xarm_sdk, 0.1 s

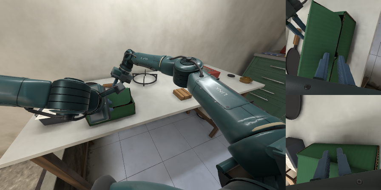R 617 -30 72, -5 55 -83, 0 -84 -55, 16. L 432 5 108, 64 -24 -73, -76 -2 -65, 19. Base. Head -19 36. Camera 112 -29 373, 77 -27 -58, -33 -94 0
right.set_servo_cartesian([616.6, -29.5, 71.7, -146.6, 2.2, 1.8])
right.set_gripper_position(126)
left.set_servo_cartesian([432.3, 5.0, 107.7, -138.3, -11.1, -98.3])
left.set_gripper_position(148)
base.move(0.0, 0.0, 0.0)
head.move(-19.2, 35.6)

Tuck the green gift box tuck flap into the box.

right.set_servo_cartesian([616.6, -29.0, 70.9, -146.6, 2.3, 1.8])
left.set_servo_cartesian([434.4, 4.4, 104.1, -139.0, -11.1, -98.4])
left.set_gripper_position(149)
base.move(0.1, -0.2, 0.0)
